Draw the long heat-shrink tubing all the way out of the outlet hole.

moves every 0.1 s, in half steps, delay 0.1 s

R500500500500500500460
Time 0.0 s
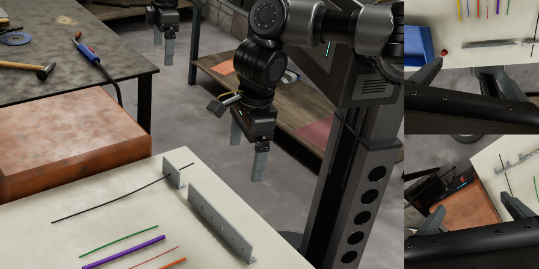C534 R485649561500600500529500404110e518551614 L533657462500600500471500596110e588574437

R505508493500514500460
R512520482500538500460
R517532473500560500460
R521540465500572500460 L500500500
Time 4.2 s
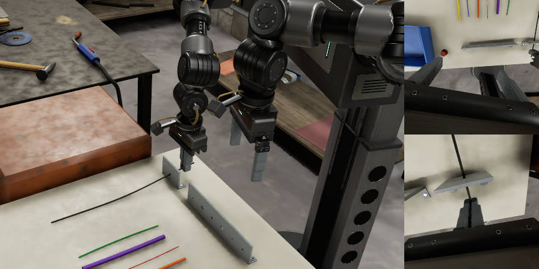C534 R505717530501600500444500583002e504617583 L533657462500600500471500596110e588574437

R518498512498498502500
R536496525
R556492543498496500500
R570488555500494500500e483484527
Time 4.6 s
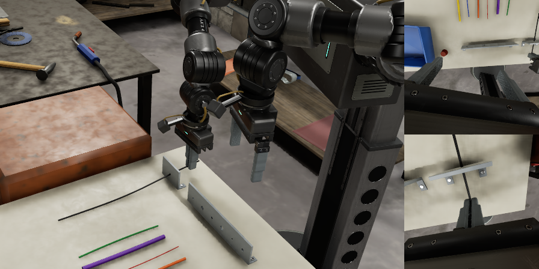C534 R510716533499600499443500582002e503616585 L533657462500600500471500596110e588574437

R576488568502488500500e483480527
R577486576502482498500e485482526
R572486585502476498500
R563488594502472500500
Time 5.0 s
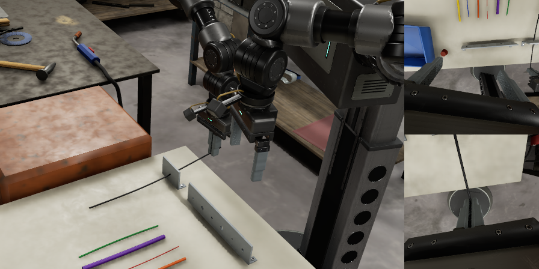C534 R526713547500600499435500576002e499612591 L533657462500600500471500596110e588574437

R548488600500468500500
R533488605500464500500
R516488605502462498500
R504488604502462500500
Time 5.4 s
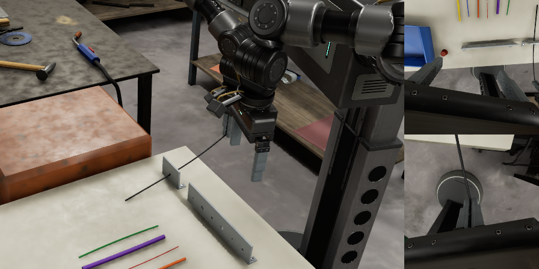C534 R535711568499600499419500558002e495610600 L533657462500600500471500596110e588574437

R488484607500462500500e471480583
R472480607498464500500e470478607
R459478601496466501500e473480629
R451478598494466503500
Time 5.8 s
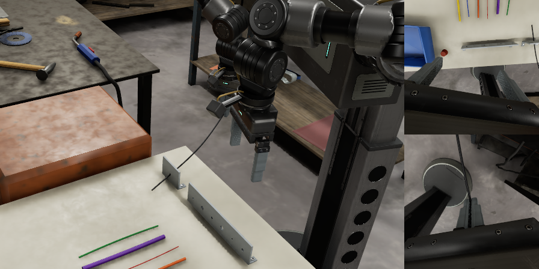C534 R531707590500600498406501535002e489606617 L533657461500600500471500596110e588574437

R440474591494468503500
R433474584494470501500
R426472577492470501500
R419472570492468501500
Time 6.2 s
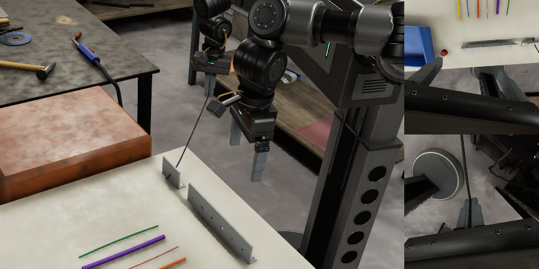C534 R518702608500600492401501513002e487603652 L533657462500600500471500596110e588574437

R412472563492468501500e552488644
R408472551490468501500e552490612
R402472538490468499500e543492581
R405472525490470499500
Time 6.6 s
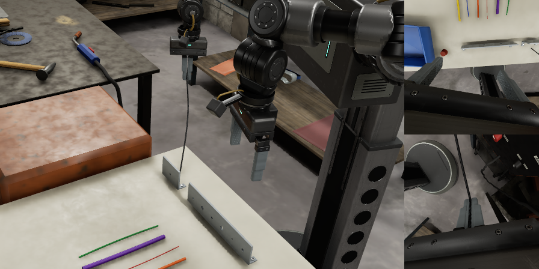C534 R500696620502599486401501490002e497601683 L533656462500600500471500596110e588574437

R414474504492472499500
R425474482492472499500
R439478454494474499500
R450480430494474499500
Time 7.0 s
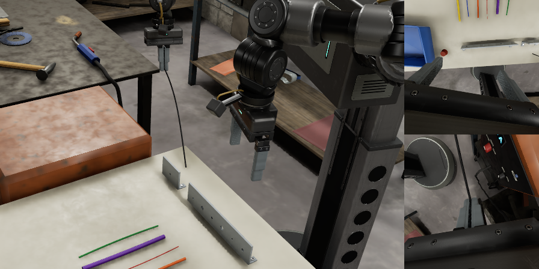C534 R482691620507598480405501470002e500600688 L533656462500600500471500596110e588574438

R467484406494474499500
R481488394496478499500e463490404
R499492387496482501500e468488399
R511496389498484500500
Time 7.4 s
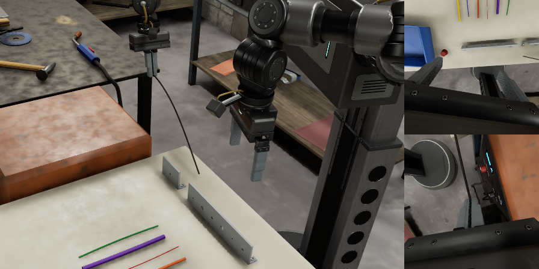C534 R476687600512597479411501454002e492598671 L533656462500600500471500596110e588574438

R523500392498486500500
R529500391498490500500
R538500394500492500500
R547500399
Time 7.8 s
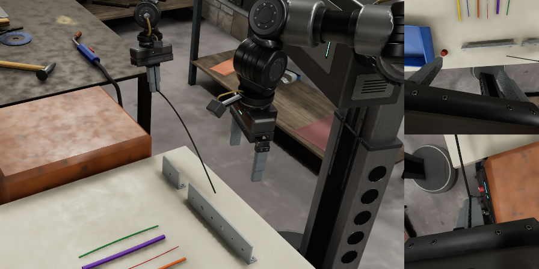C534 R481687577514597479416501446002e488598651 L533657462500600500471500596110e588574437

R553500404500498502500
R558506409
R557524417503500504500
R550544426507500505500
